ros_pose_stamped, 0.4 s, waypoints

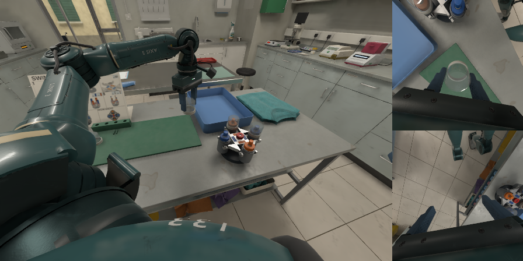R 370 -190 332, 0 0 -100, 0 100 0, 110. L 457 334 224, 0 0 -100, -100 3 0, 52. Base. Head 35 41. Camera 98 48 486, 62 43 -66, 57 -82 0
right_pose: {position: {x: 0.3703, y: -0.1902, z: 0.3324}, orientation: {x: 0.000, y: -1.000, z: 0.000, w: 0.000}}
right_gripper: {position: 0.1100}
left_pose: {position: {x: 0.4572, y: 0.3344, z: 0.2245}, orientation: {x: -0.696, y: 0.718, z: 0.001, w: 0.002}}
left_gripper: {position: 0.0522}
base: {forward: 0.0000, left: 0.0000, turn_left: 0.000}
head: {pan: 0.610, tilt: 0.714}

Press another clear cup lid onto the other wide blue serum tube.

right_pose: {position: {x: 0.3704, y: -0.1902, z: 0.3322}, orientation: {x: 0.000, y: -1.000, z: 0.000, w: 0.000}}
left_pose: {position: {x: 0.4892, y: 0.1818, z: 0.1998}, orientation: {x: -0.696, y: 0.718, z: -0.002, w: 0.000}}
left_gripper: {position: 0.0422}
base: {forward: 0.0001, left: 0.0000, turn_left: 0.000}
head: {pan: 0.609, tilt: 0.714}
